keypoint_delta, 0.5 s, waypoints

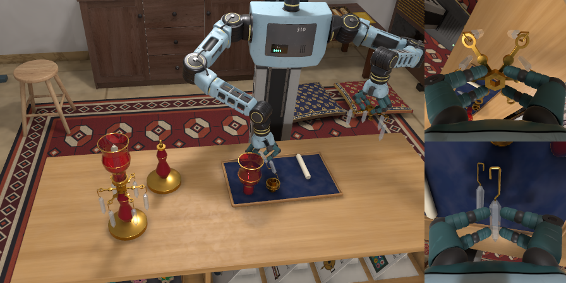R 208 1071 1228, 13 99 -4, -96 11 -25, 12, tips 19 -14 109, 19 14 108, -19 14 108, -19 -14 108. L 597 886 1300, 0 100 1, 72 1 -69, 21, tips 19 19 109, 19 -19 110, -19 -19 109, -19 19 109. Base. Camera 1118, 0 62 78, 100 -1 0

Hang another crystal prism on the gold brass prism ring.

R556445521596448477630456468t500502499i500498499m500498499r500502499 L500499500489501510510501490t500492495i501513490m501512492r501488492 B500500500
